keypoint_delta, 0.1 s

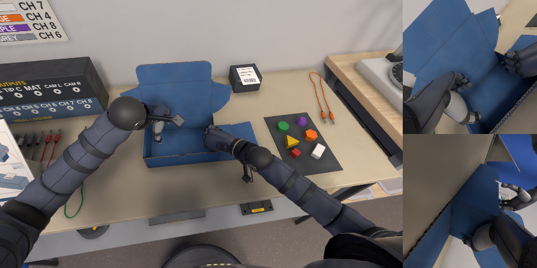R 40 565 429, -9 36 93, -99 0 -10, 7, tips 16 30 124, 16 61 125, 6 44 65, -10 42 58, -22 41 52. L -122 498 376, 0 100 1, -15 1 -99, 64, tips 15 -7 124, 21 -86 125, 4 -86 125, -13 -87 122, -28 -89 109. Camera 616, 0 81 59, 100 0 0

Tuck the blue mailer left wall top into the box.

R503511499525492506470492500t499479499i499516501m500499506r500499506l501499505 L501501501500499504498499496t500500500i500500500m500500500r500500500l500500500
